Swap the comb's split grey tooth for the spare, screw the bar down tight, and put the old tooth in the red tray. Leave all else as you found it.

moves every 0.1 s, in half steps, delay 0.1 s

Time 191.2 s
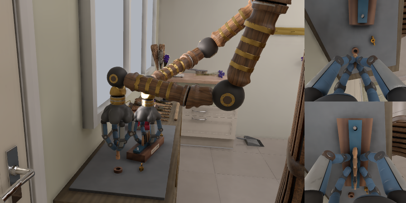C514 R496624559500600500537500407045t500467677i532499677m500532677r468500677e576512612 L467610505500600501593500538008t500512679i513500679m500485679r486500679e567547473

R503492498
hold
hold
Rt500502499i496501498m501496498r503500499
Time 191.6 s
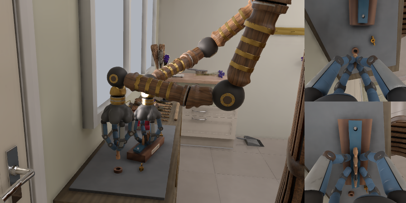C514 R497624559500600500537500407045t500468678i533499677m500533678r468500677e576512613 L467610505500600501593500538008t500512679i513500679m500485679r486500679e567547473

R503502500
R503506500t500501499i497501499m500497499r502500499
Rt500501500i499499500m499499500r501500500
R502500499t500499500i501498500m498501500r499501500
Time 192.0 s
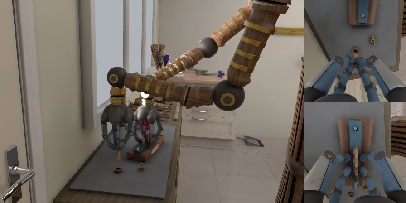C514 R497624559500600500538500407044t500468677i532501677m501532677r469499677e576512612 L467610505500600501593500538008t500512679i513500679m500485679r486500679e567547473

Rt500498500i502498500m498503500r498501500
Rt500498500i503498500m498504500r497501500
Rt500497500i504499501m499504501r497501500
Rt500497500i505499501m500505501r496500500
